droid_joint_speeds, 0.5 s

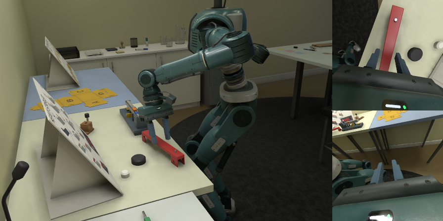R joints -57 2 83 122 -58 102 -82, 80 -400 125, 68 57 -47, 64 -77 0, 25. L joints 79 109 -99 115 -105 83 -40, 214 560 52, -18 20 -96, 75 67 0, 43. Torso joints 363. Base. Camera 37 1472 524, 16 -92 -37, -99 -15 -4

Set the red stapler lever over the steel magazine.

[0.00, 0.00, 0.00, 0.00, 0.00, 0.00, 0.00, 0.77, -0.04, -0.04, -0.06, -0.03, -0.03, -0.09, 0.03, 0.61, 0.000, 0.000, 0.000, 0.000]
